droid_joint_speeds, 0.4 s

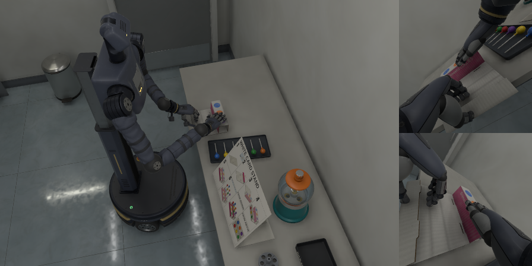R joints 20 20 -49 91 49 -43 -29, 459 30 783, 12 21 -97, 40 88 24, 31, tips 55 104 74, 26 144 96, 4 155 100, -18 145 97, -40 122 85. L joints -9 23 -54 118 -41 -79 75, 339 97 783, 21 4 -98, -95 -25 -21, 32, tips 13 -20 125, 21 -67 126, 4 -67 125, -13 -68 122, -27 -70 110. Torso joints 753. Base. Camera 539 -1342 2453, -7 63 -78, 100 4 -6

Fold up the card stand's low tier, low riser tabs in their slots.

[0.00, 0.00, 0.00, 0.01, 0.00, 0.00, 0.00, 0.84, 0.000, 0.000, 0.000, 0.004, -0.002, 0.001, 0.000, 0.000, 0.000, 0.000, 0.000, 0.000, 0.000, 0.000, 0.000, 0.04, -0.02, 0.07, 0.09, 0.21, -0.11, -0.18, 0.97, 0.002, -0.008, -0.003, 0.000, 0.000, 0.000, 0.000, 0.000, 0.000, 0.000, 0.000, 0.000, 0.000, 0.000, 0.000, 0.000, 0.000, 0.000, 0.000]
